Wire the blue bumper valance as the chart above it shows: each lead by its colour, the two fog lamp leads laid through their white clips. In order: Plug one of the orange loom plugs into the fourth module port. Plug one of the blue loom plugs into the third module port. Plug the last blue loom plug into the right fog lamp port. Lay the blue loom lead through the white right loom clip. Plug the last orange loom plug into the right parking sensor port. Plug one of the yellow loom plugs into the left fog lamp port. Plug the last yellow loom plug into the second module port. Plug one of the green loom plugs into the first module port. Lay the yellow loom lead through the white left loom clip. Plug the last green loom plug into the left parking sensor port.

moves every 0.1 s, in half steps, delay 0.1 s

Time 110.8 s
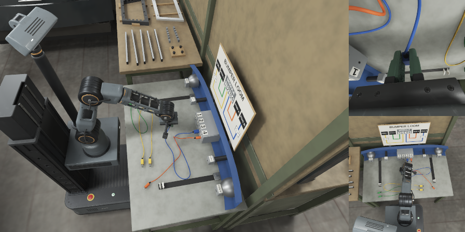C555 R498755408515597518401514505013e413672396

R546494394473536473500
R546494396473536471500
R544494398471534469500
R544496398471534469500
R543498400469534468500
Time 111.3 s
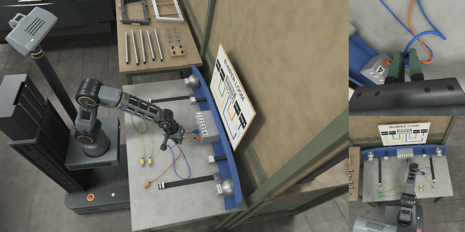C555 R510753380540591486414542528013e414672394

R541500402470532466500
R538498410472528467500
R533500417472526467500
R533500421472524467500
R533500423472522467500
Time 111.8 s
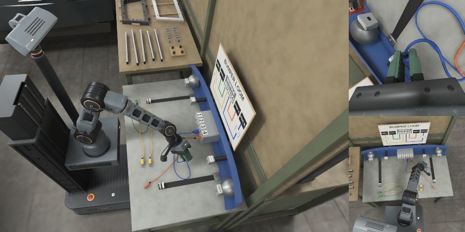C555 R521753354556565449442575533013e422675391

R533500421472522465500
R533500417470522460500
R536498415468520458500
R536498415469516456500
R533498421471512456500
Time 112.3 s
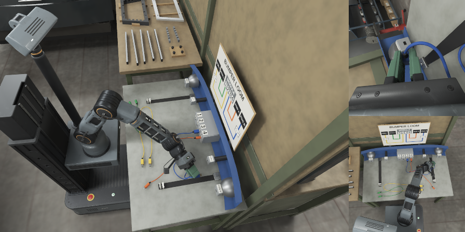C555 R529752334561532427474595520013e436685385

R528500433474510461500
R519502454481506472500
R509502477489502487500
hold
hold
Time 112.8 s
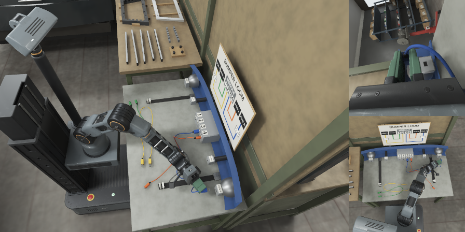C555 R534752321561504421499600504013e444693379

hold
R508518501
R516536502
R524546505
R524544505
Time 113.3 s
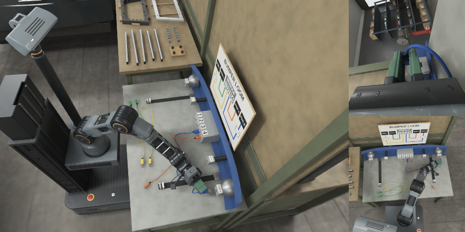C555 R537758322561504421499600504013e448697379

R526532505
R524514505
R515504506
hold
hold
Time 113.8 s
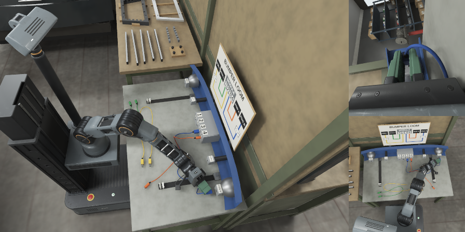C555 R541762322561505421499600505013e451702379

hold
R504504500
R508506503
R510506503
R512506503
R514506504
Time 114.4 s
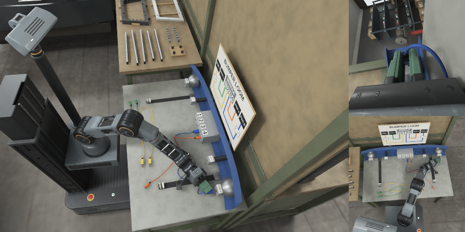C555 R543762323561505421499600505013e452703379

R514506504
R514506504
R516504504
R518504504
R520504504
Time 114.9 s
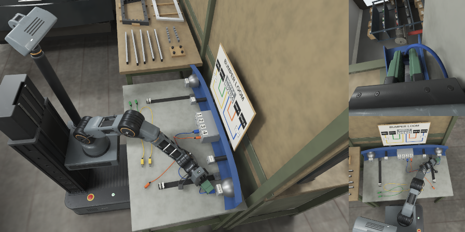C555 R545762323560505420498600505013e453704379

R520504504
R520504502
hold
R514504502
hold
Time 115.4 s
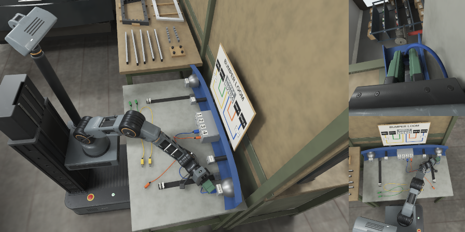C555 R546762323560505420498600505013e454705380

R512504501498500498514
R508504503498498498512
R506504503
hold
hold
R504504502498500500500
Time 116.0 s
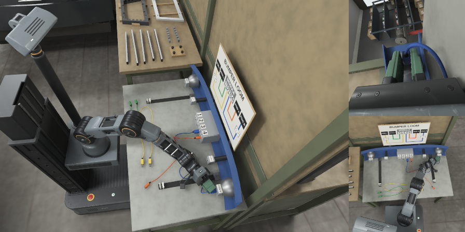C555 R547762324561505421499600505025e454705380

hold
hold
hold
R490500517
R476492532
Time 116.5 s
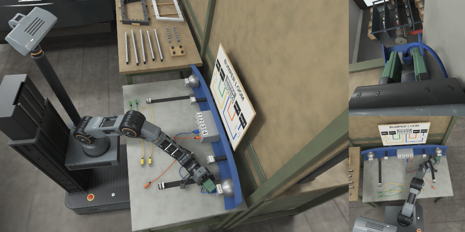C555 R546762326561505421498600505025e453704380

R464464530
R462436518500500502500
R459426509508498515500
R457436509517496530500
R458464513525494545500
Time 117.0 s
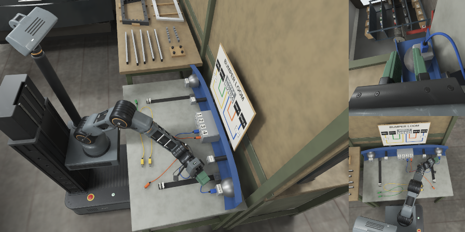C555 R536748330561516422488599510025e440688384

R466496518528490551500
R476510519527488545500
R480510516520488534500
R485510512517488528500
R485510512517490528500
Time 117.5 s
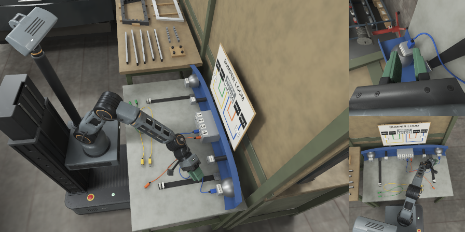C555 R529749334555553435451583526025e430681385

R484510514517488528500
R482514514517486528500
R483514512517486526500
R480514514519486528497
R473520521524480537500
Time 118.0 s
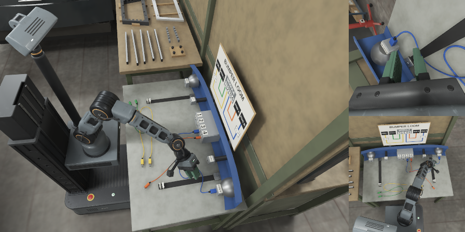C555 R525752338546574451429564531025e428679384

R469526529529472544500
R464532532533466548495
R460534534533462548494
R458536536535460546500
R458536534537460544500
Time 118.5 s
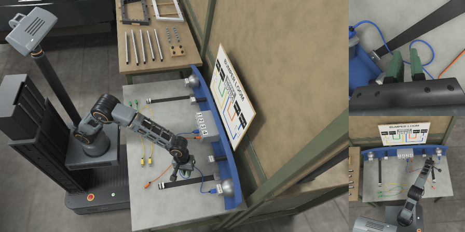C555 R515760346519597486404522517016e431682381

R465530528532466536500
R472524521527474527500
R483514512516484516500
hold
R498500502
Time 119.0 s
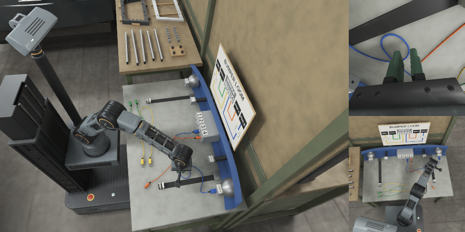C555 R509765351500600507400500499016e435686377

hold
R500502500500498500500
R500506498500488500500
R500512496500476500500
R500520496500462500500
R501524494500452500500
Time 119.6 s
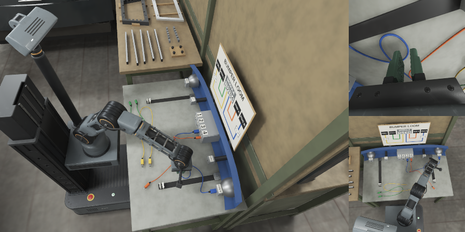C555 R509767351499600507401500486016e437687377

R503526494500456500500
R502526496500464500500
R500526498500478500500
R500524500500490500500
R500516500
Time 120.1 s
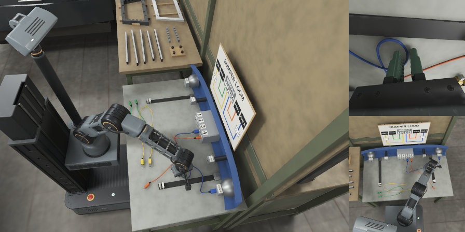C555 R509774350496600507410500456016e440690376

R500506500
hold
hold
R500504500500500500497
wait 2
R500502500500500502496
hold
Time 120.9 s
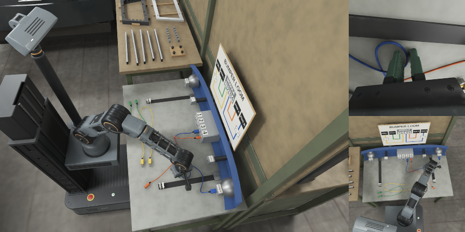C555 R510774350497600506411500455012e439690376

R498502500500502500497
hold
R498502500502500502497
hold
hold
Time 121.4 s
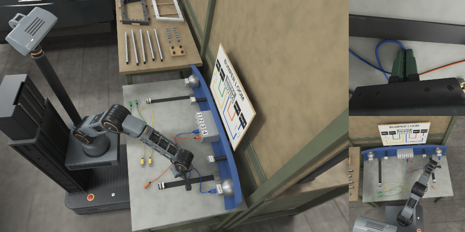C555 R510774350496600507411500455004e440690376

R500478500
R500450498500504500500
R498426496498516500509
R495424493498530502500
R491444491496546502500
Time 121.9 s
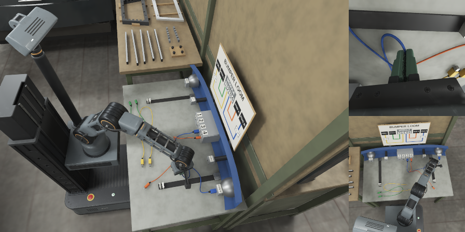C555 R509761349497600506406499466004e436686377

R489468487496560504500
R488486485496566504500
R488492485496568502500
R487494487496566502500
R489494487496566502500
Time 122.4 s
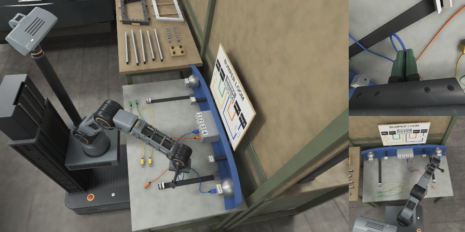C555 R506756345498600504403497524004e432684377

R487492487496566502500
R487492487496566502500
R488494485496566502500
R488496485496568502500
R487496487496568502500
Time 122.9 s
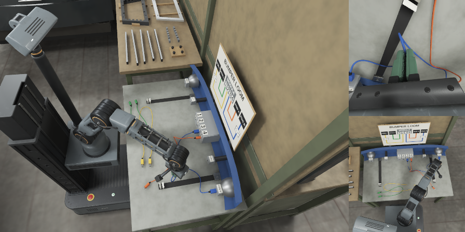C555 R503755341498600501435498576004e430682376

R487498487496566500500
R487500487496566500500
R487500487496566500500
R489500487496566500500
R488500485496568498500
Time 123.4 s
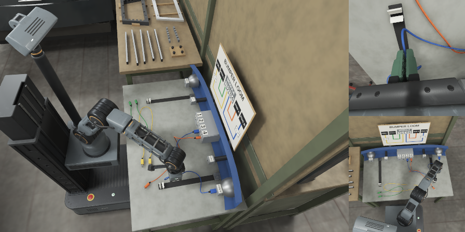C555 R499754337499600499497501600004e428681376

R488502485496568498500
R487502487496566498500
R487504487498566498500
R487504487498566498500
R487504487498568498500
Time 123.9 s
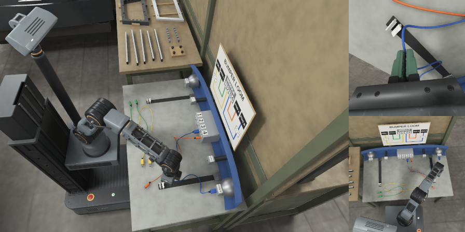C555 R496755334500600497550503586004e426680375

R487504487496568496500
R488506485496566496500
R488508485496566496500
R486512482498566496500
R484518478498562496500
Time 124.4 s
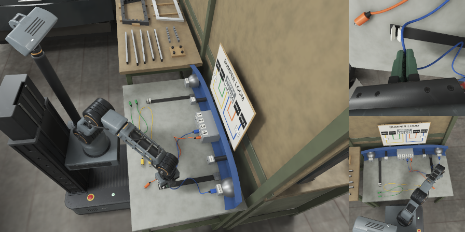C555 R493757330501600494591501541004e424679375

R481528472498544498500
R481536470498526498500
R483540470500512498500
R487536474500504500500
R492522485
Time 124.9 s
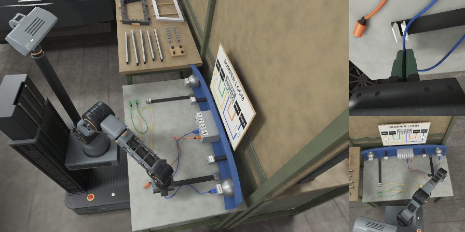C555 R488766322501600494598500518004e425681370

hold
hold
hold
hold
R500496482
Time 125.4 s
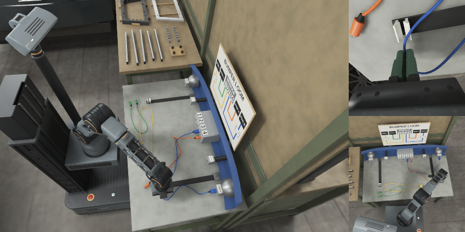C555 R488767322501600493598500518004e425682370

R498492466
R498492466
R499494476
R500500498
R502506520
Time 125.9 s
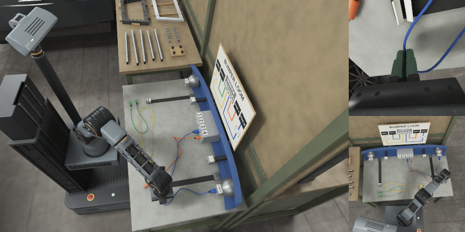C555 R487766315501600493598500518004e425683367

R502506534
R502506532
R500504518
R499502508
R500500502
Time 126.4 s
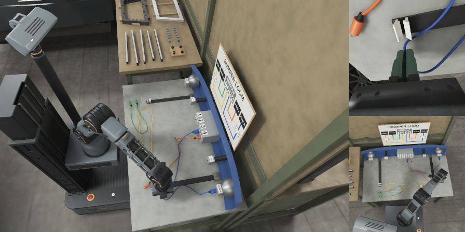C555 R488767321501600493598500518004e425682370

hold
R498500500
R486502500
R476506499
R480514500
R494520501
